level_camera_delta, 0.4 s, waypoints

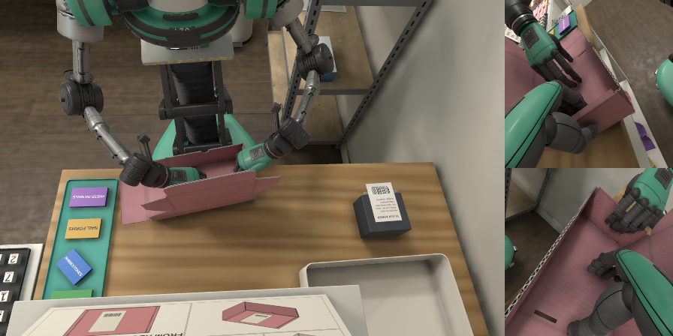R -139 899 361, 2 100 0, 98 -2 21, 82, tips 15 -2 124, 20 94 126, 3 97 125, -13 96 122, -27 95 107. L 36 871 412, 0 100 0, 98 0 22, 3, tips 15 -41 122, 20 -59 125, 3 -60 125, -12 -61 120, -27 -63 109. Base. Camera 1696, 5 90 43, 100 -5 0

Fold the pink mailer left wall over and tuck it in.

R513492521501507503501t500499500i500501500m501499501r500500500l500501499 L511507508499507500497t506464477i500521491m501510495r500503499l500502500 B500500500
